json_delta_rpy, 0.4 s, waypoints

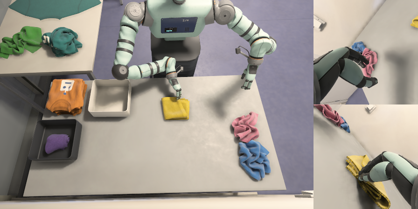R 428 0 784, 45 12 -88, 86 22 47, 0, tips 12 33 106, 18 41 105, 3 43 107. L 446 311 961, -9 0 -100, -99 8 9, 39, tips 13 -14 104, 18 -65 105, 3 -65 105. Base. Camera 948 -107 1797, -42 -2 -91, 2 100 -3

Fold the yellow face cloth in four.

{"right": {"position": {"x": -1.2, "y": -0.5, "z": 8.5}, "rotation": {"roll": 0.2, "pitch": -0.7, "yaw": 0.0}, "thumb": {"thumb_x": 0.8, "thumb_y": 5.3, "thumb_z": -2.8}, "index": {"index_x": -0.9, "index_y": 1.1, "index_z": -0.1}, "middle": {"middle_x": 0.5, "middle_y": -0.3, "middle_z": -2.7}}, "left": {"position": {"x": 0.2, "y": 0.0, "z": -0.1}, "rotation": {"roll": 0.0, "pitch": 0.1, "yaw": 0.0}, "thumb": {"thumb_x": 0.1, "thumb_y": 0.2, "thumb_z": 0.0}, "index": {"index_x": 0.0, "index_y": -0.7, "index_z": 0.0}, "middle": {"middle_x": 0.0, "middle_y": -0.1, "middle_z": 0.0}}, "base": {"forward": 0.1, "left": 0.0, "turn_left": 0.0}}
